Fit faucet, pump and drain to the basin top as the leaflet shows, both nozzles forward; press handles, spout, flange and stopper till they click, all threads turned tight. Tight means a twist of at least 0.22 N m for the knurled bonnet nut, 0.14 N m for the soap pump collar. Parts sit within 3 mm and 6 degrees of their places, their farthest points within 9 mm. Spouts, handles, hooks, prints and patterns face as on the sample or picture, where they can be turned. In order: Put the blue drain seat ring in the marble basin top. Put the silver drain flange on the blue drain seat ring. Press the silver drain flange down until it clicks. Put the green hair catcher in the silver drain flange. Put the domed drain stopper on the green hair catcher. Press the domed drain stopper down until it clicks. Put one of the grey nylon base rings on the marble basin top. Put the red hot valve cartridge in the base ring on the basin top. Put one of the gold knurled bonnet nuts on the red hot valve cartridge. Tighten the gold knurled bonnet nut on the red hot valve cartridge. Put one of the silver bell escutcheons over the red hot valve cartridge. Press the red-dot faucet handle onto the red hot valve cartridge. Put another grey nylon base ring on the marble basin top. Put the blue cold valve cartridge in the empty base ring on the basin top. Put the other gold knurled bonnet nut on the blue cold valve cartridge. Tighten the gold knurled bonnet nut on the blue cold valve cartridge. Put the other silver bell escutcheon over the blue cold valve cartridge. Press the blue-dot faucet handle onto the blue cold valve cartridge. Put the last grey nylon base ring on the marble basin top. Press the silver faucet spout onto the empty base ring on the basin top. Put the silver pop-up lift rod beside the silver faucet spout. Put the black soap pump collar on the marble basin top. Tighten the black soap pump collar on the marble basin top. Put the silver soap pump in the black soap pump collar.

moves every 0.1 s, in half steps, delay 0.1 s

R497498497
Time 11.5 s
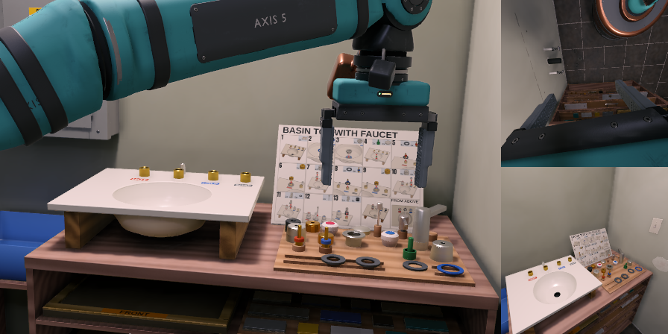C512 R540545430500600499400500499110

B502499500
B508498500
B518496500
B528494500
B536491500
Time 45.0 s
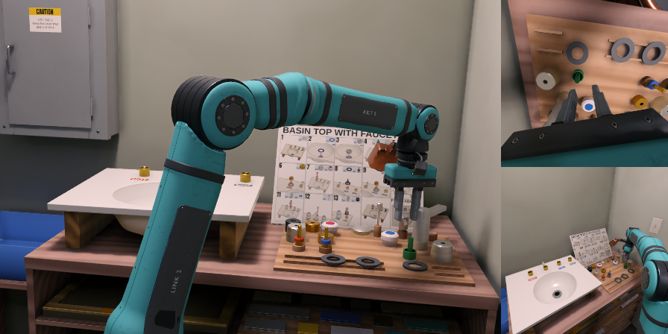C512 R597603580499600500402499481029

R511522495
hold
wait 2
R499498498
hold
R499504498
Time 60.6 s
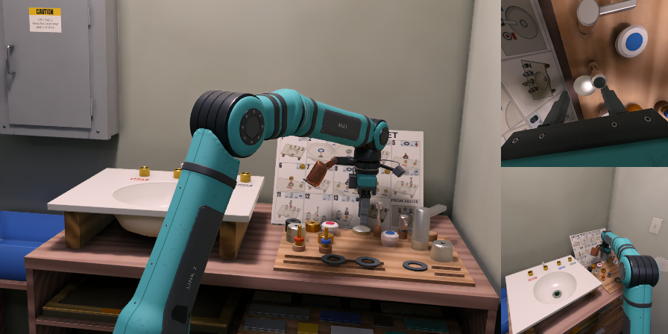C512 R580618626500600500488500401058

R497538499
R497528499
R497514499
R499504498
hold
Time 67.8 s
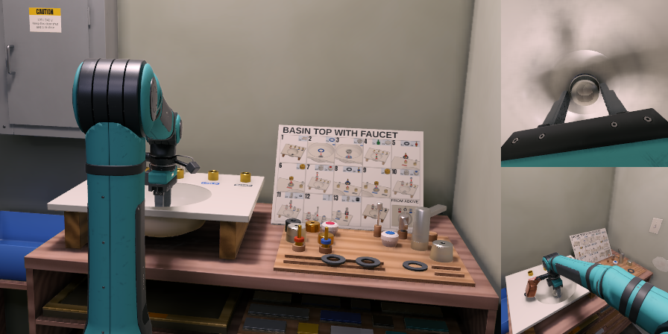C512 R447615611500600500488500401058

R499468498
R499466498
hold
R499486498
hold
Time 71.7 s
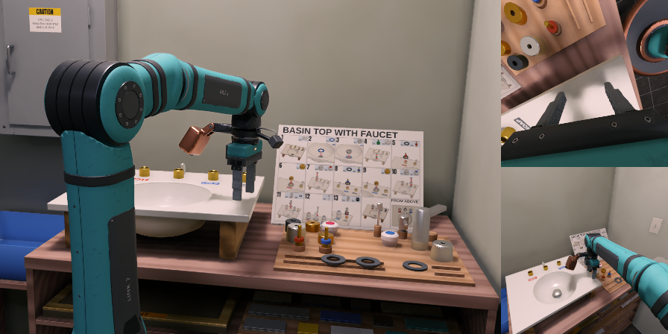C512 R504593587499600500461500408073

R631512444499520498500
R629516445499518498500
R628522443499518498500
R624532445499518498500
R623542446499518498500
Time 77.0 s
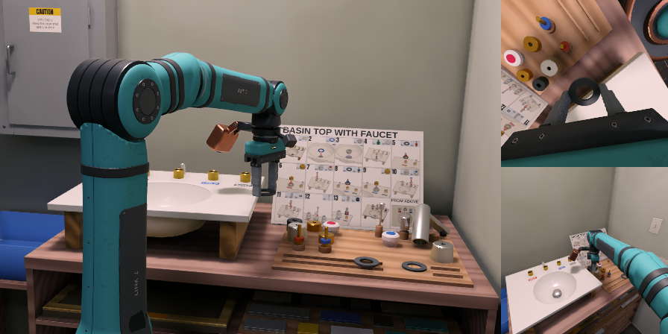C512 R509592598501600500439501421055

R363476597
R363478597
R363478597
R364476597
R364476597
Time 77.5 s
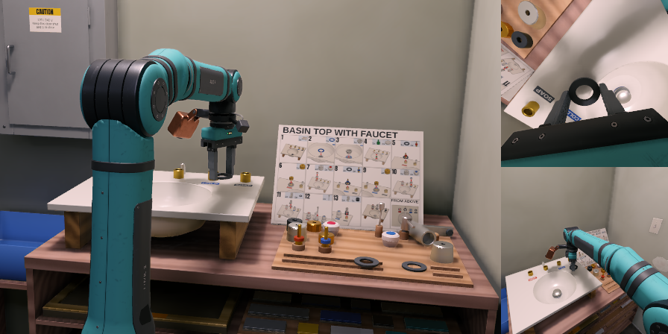C512 R479587620501600500438501422055

R364476597501500502500
R364478597501502502500
R363480597
R364482597
R366490596
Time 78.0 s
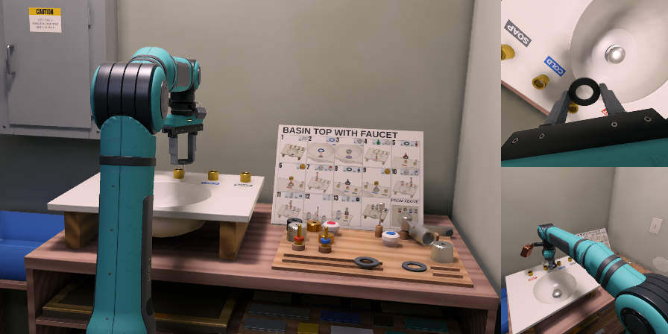C512 R452582640501600500437500422055

R375502590
R395522575
R419538557
R450542536
R475536517
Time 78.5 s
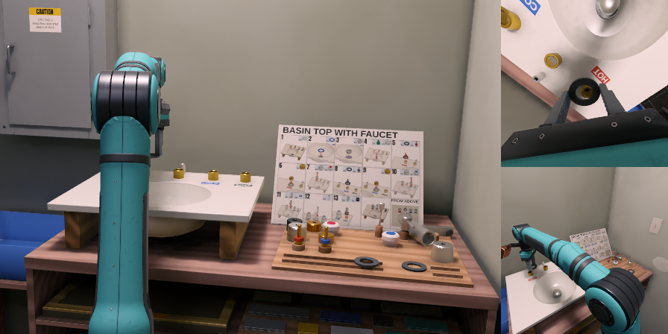C512 R429585656501600500437500422055

R492522506
hold
R502502499500502500500
hold
hold
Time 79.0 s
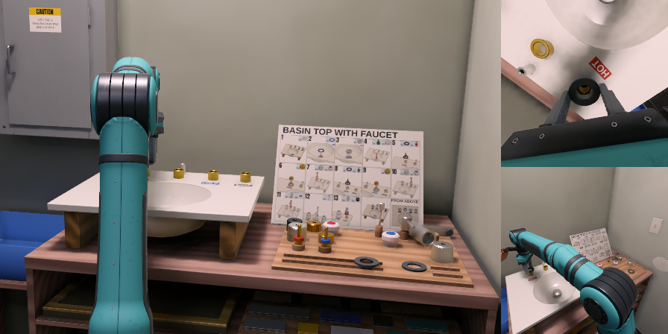C512 R427589658500600500437500422055

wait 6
R503498497
hold
hold
hold
hold
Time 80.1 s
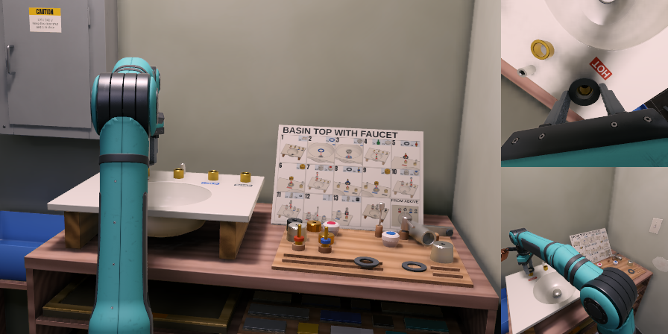C512 R428589658500600500437500423055

R501500497
R501504497
R503508497
R501508497
R501510497
R499510498
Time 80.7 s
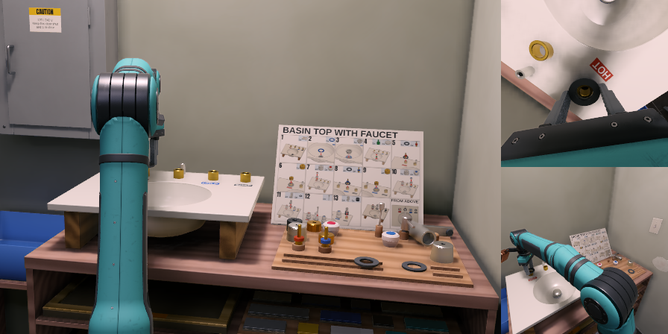C512 R428591658500600500437500423055

R501510497
R501510497
R501510497
R501514497
R501516497
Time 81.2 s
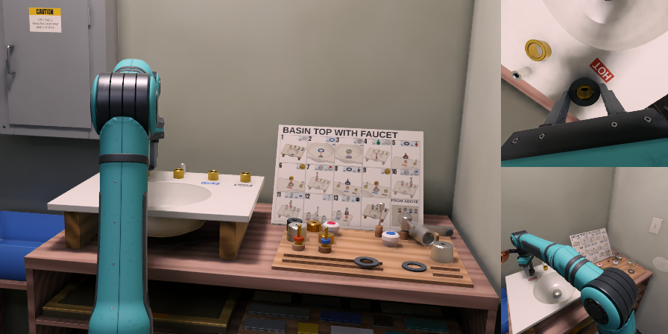C512 R428593658500600501437501423055

R501516497
R503514497
R501498497500500500500
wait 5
R503496497
hold
R501494497
R501496497
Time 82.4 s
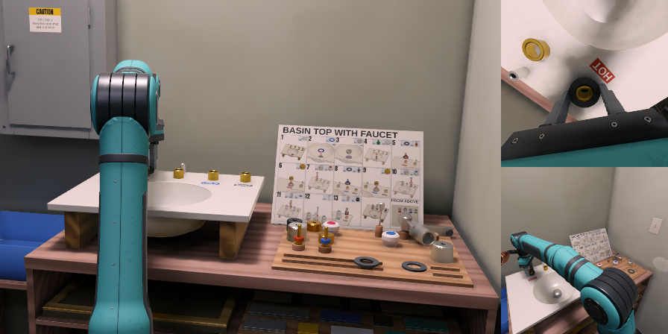C512 R427594658500600500437501423055

R501500497
R501506497
R501512497
R501514497498500501500
R501498497500500500500
hold
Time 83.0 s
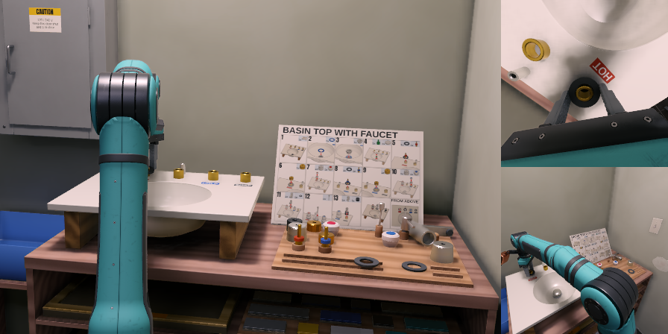C512 R427594658500600501437501423055

R501494497500500500500
hold
hold
hold
hold
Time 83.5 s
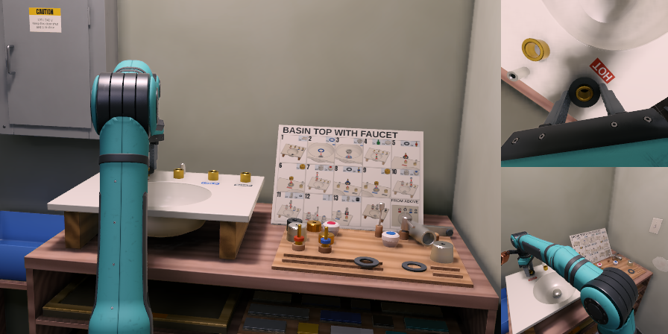C512 R427594658500600500437500423055

hold
R500494500
R500496500
R500500500
R499506498
R499512498
R499514498
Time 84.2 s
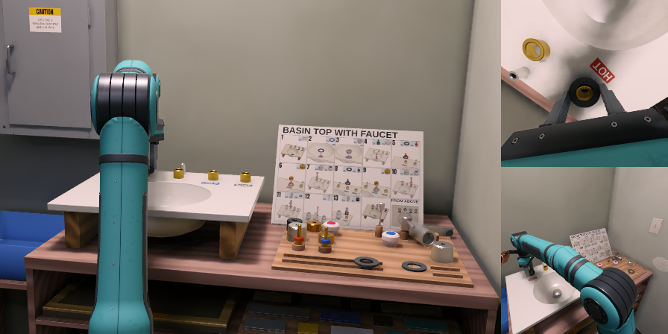C512 R427594658500600500437500423055

R500514500
R500512500
R502512499
R499510498
hold
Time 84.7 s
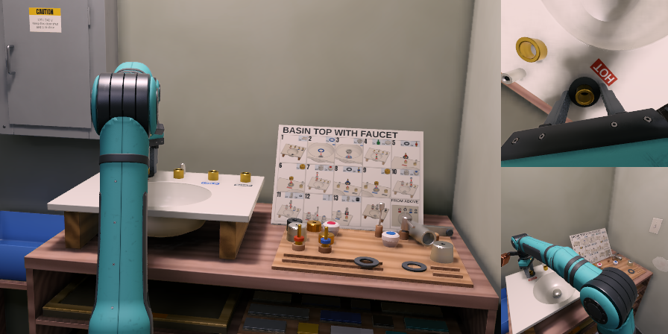C512 R427597658500600500437500423055

hold
R501500497
hold
hold
R501498497
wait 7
R501498497500500500515
hold
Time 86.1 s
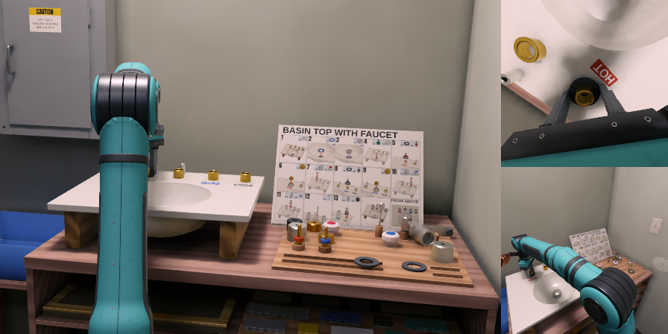C512 R427598658500600500437500423055

hold
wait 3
R500484500
R502470499498500501500
R510446494498502501500
R524432484498506501500
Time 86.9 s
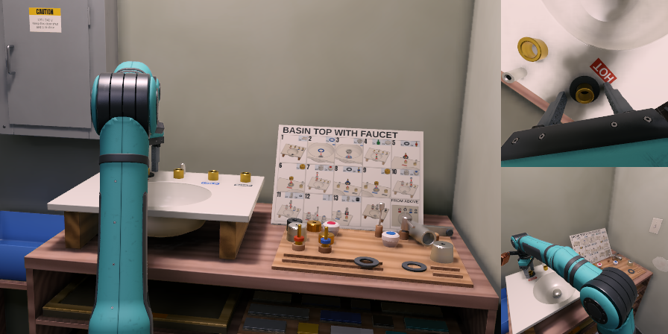C512 R427595658500600500437500423070

R552436464500514500500
R582454443500522500500
R607478428500530500500
R621494420500532500460
R623504420500534500460
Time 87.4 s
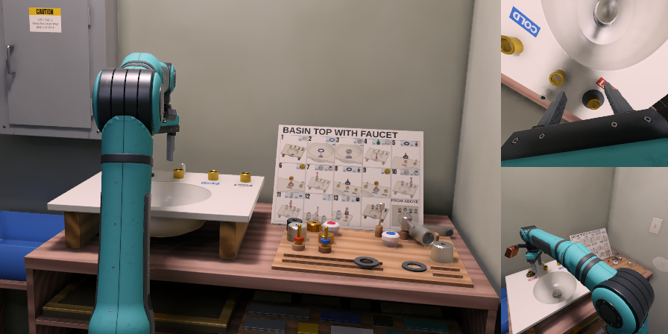C512 R441586649499600500427499431070

R623508420499532498460
R622508418499534498500
R623508420499532498500
R622508418500534500500
R622508418502532499500
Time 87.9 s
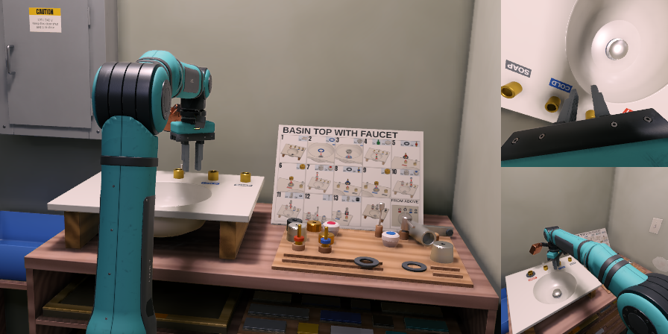C512 R466588633499600499413499450026

R622508418499534498500
R622506418499532498500
R623508420499534498500
R623508420499532498500
R623508420499532498500
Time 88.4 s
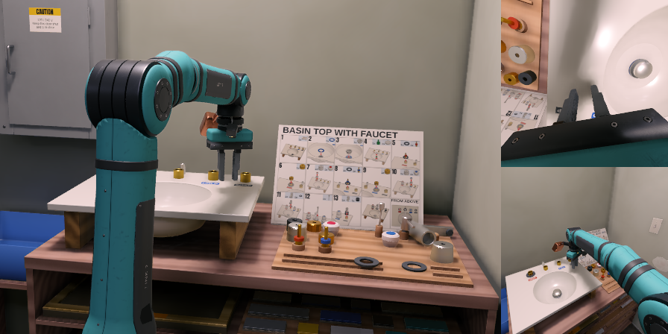C512 R491590617499600500404499472026

R622508418499532498500
R622510418499534498500
R622512418499534498500
R621522420499532498500
R616530424499530498500
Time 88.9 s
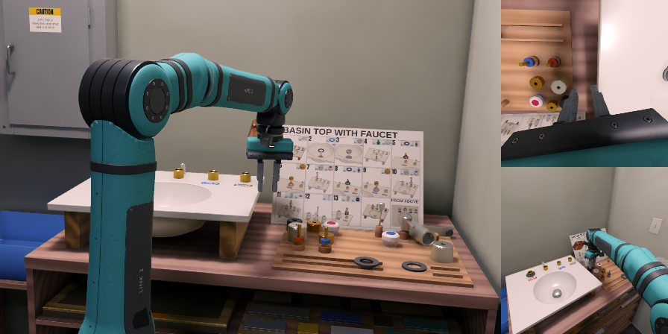C512 R519593599499600500400499498026

R598544434499526498500
R576554447499520498500
R547552468499514498500
R525542483
R508524493
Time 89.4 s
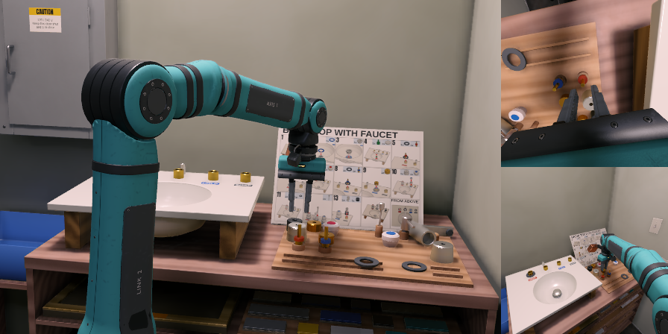C512 R534603589499600500401499512026

hold
hold
R499498498
hold
hold
hold
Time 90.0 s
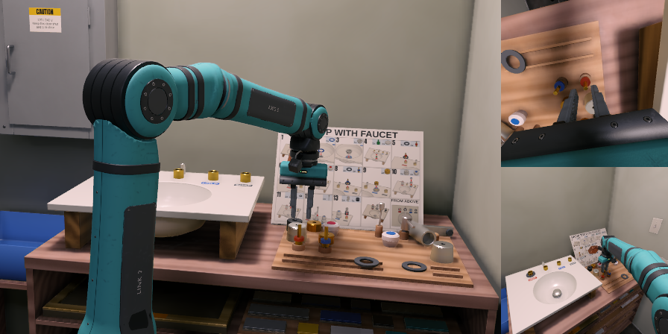C512 R534605589499600500401499512026

hold
hold
R497498499
R496498500
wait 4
R496506502
R497516503
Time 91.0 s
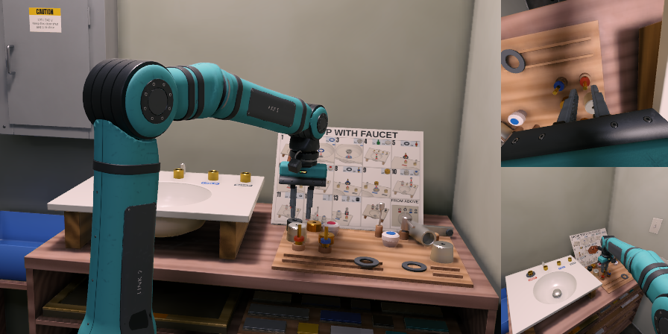C512 R534605589499600500401499512026

R495536504
R497550503
R498554501
R498550501
R499536498
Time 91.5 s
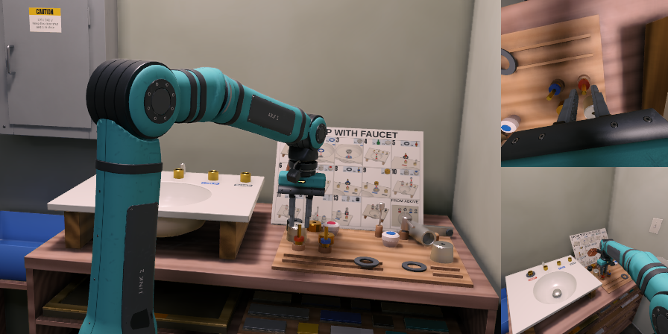C512 R533612590499600499401499512026

R497524499
R498512496
hold
hold
R497498499502500499475
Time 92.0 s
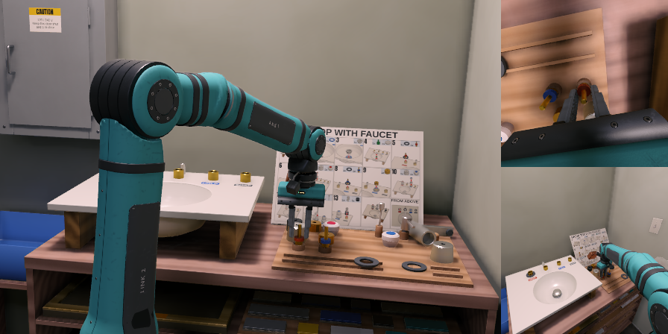C512 R534618590499600500401499512026

hold
hold
R497498499500500500500
hold
hold
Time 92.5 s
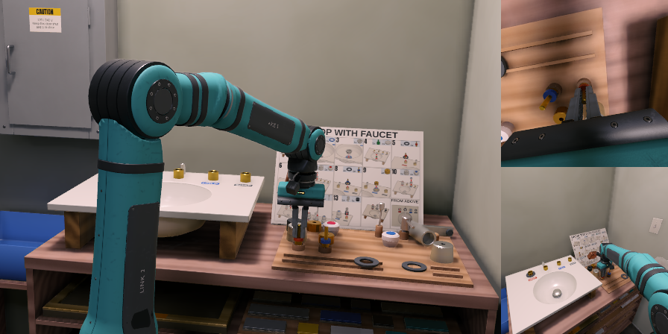C512 R533618590500600500401500512008

R499486498
R499470498
R497444499
R492424501
R477404512
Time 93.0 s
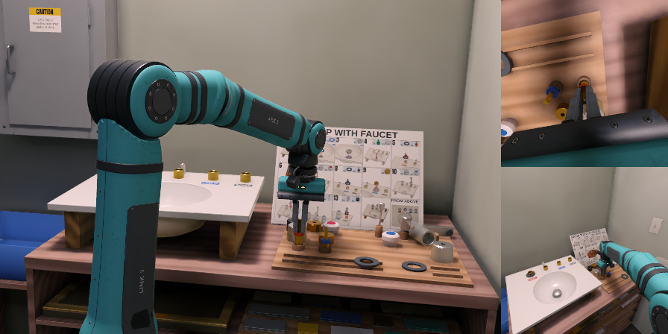C512 R533613590500600500401500512008

R460390523
R436390539
R416400549
R401416560
R393430565
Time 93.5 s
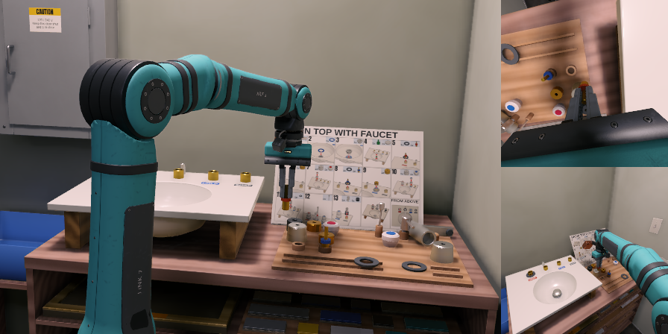C512 R521591598500600500401500512008

R386444570
R382454572
R381462573
R380468575
R380476575
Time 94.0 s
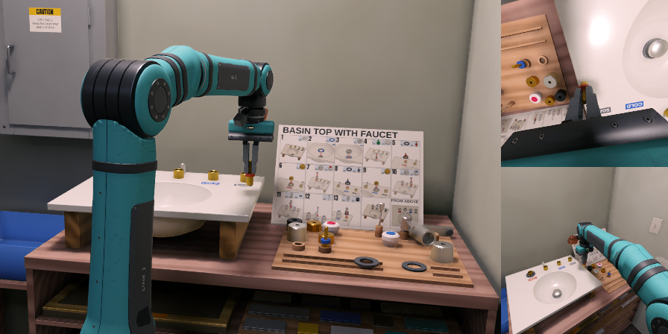C512 R500582611500600500401500512008

R378480576
R378482576
R378484576
R378486576
R380486575
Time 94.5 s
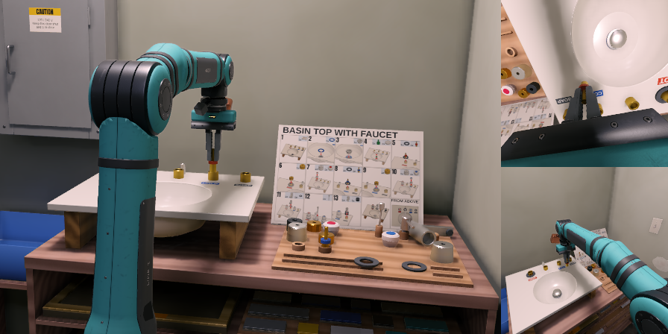C512 R476578627500600500401500512008

R380486575
R380486575
R378486576
R378486576
R380490575
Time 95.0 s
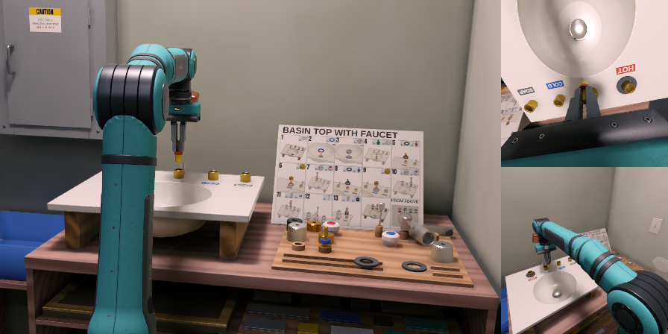C512 R449575644500600500401500512008

R383498574
R397512564
R415526552
R445532533
R470530517
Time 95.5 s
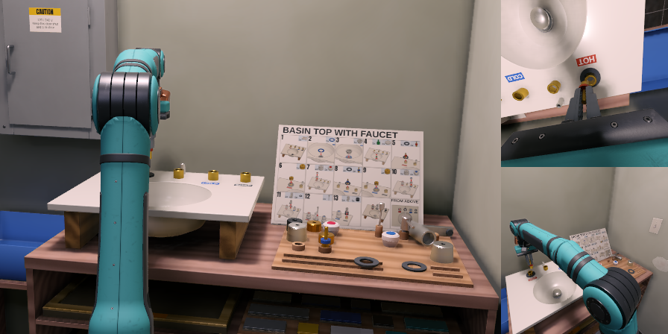C512 R430578657500600500401500512008

R489520505
hold
hold
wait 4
R504498498
hold
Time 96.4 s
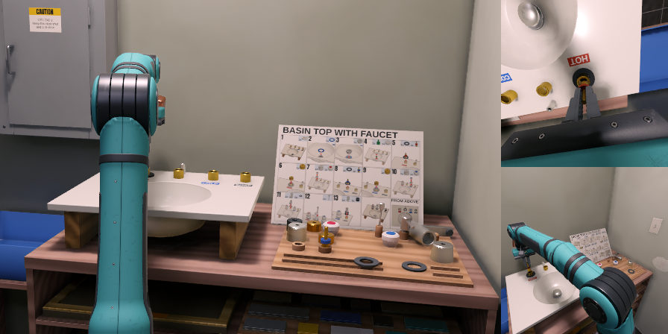C512 R427581658500600500401500512008

hold
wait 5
R501498497
R502502495
R502506495
R502508495
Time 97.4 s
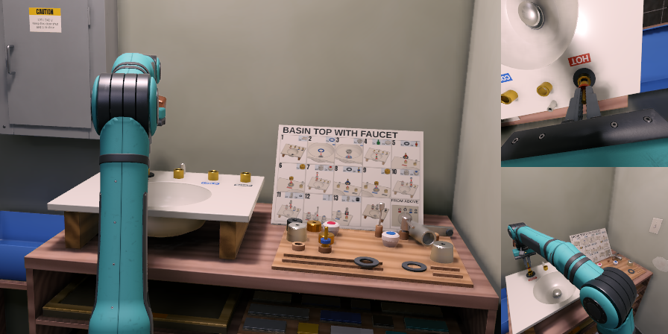C512 R428582658500600500401500512008

R501510497
R501510497
R499510498497500499500
R499510498
R499508498
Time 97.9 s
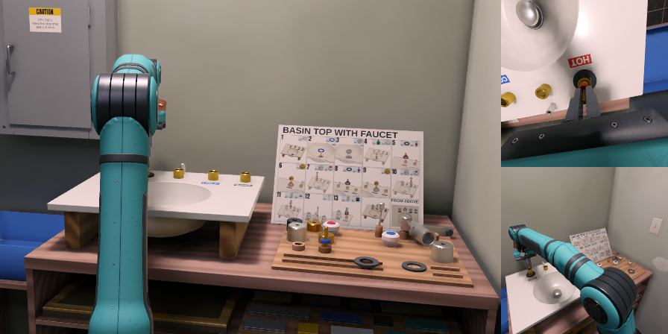C512 R428584658500600500401500512008

R501504497500500500500
hold
hold
R501508497
R501514497
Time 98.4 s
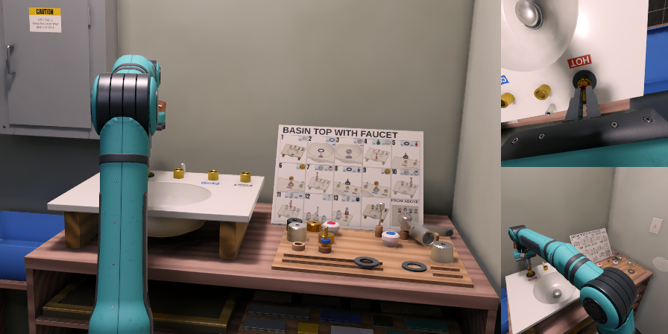C512 R428585658500600500401500512008

R501518497
R501520497
R502522499
R502524499
R502524499
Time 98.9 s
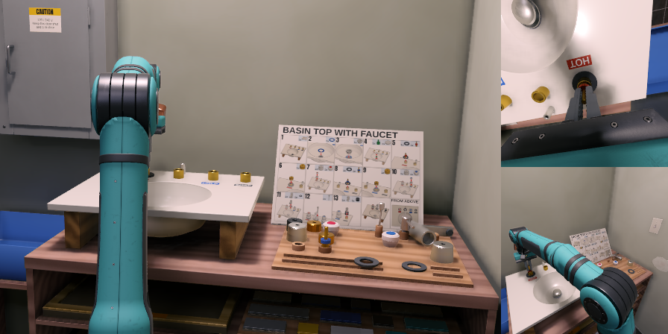C512 R428588658500600500401500512008

R501522497
R501518497
hold
hold
R501508497
R501502497498500501514
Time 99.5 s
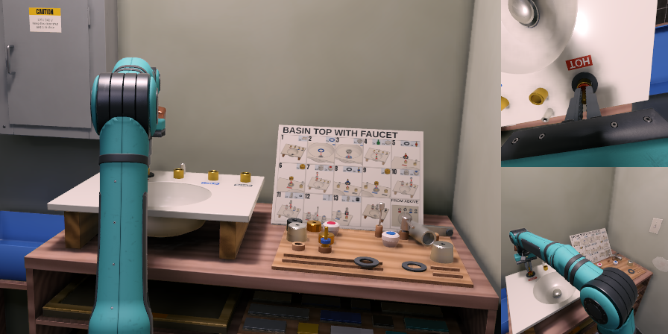C512 R428590658500600500401500512008

hold
hold
R501502497500500500500
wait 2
R501488497
R501470497
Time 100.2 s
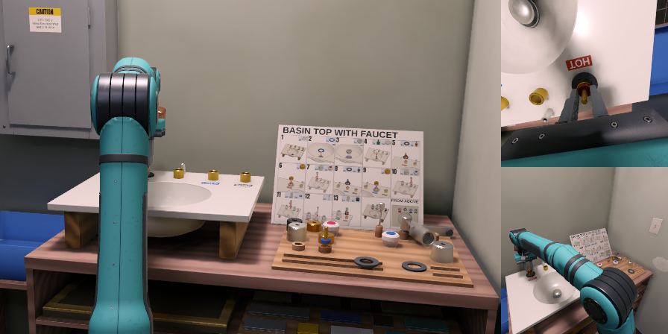C512 R427590658500600500401500512022

R505442496
R512422493
R542428481500496500500
R575450467500492500500
R613482449500488500500
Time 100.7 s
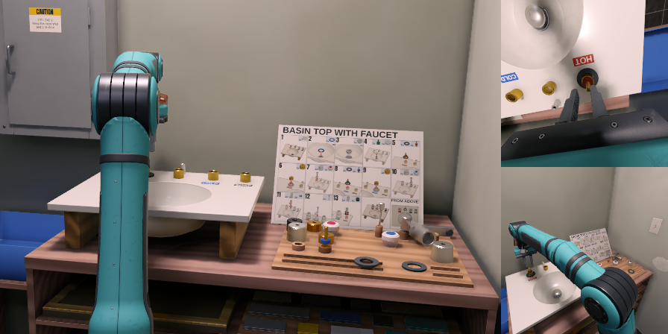C512 R431579656500600499401500511022

R637506439500488500534
R650522432500486500500
R653528431500486500500
R655530430500484500500
R653530431502486499500
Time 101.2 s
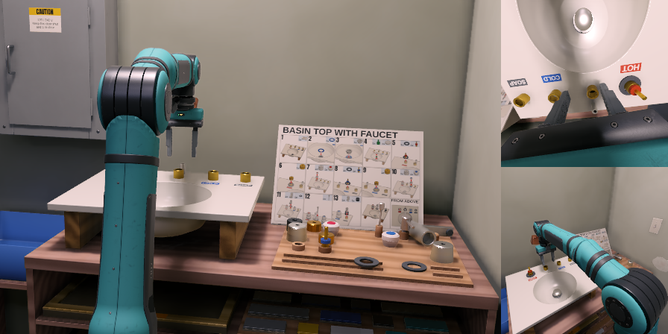C512 R459581644500600499400500501056

R655530430502486499500
R653530431501486497500
R653530431499486498500
R653530431499484498500
R653530431499484498500
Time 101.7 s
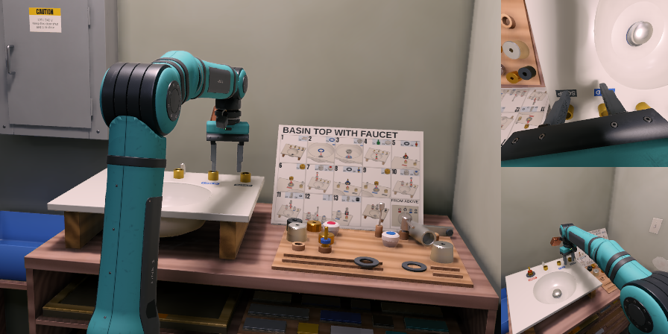C512 R493588629499600500400499490056

R653530431499484498500
R653530431499486498500
R653532431499486498500
R653534431499486498500
R650542432501486497500
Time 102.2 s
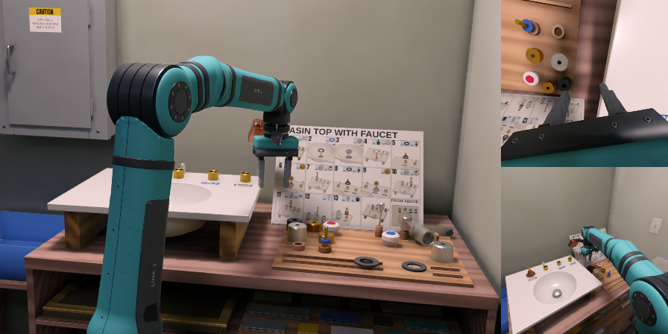C512 R521594617499600500402499480056

R643554437501486497500
R631564440499488498500
R606572452499490498500
R576574464499492498500
R544564480
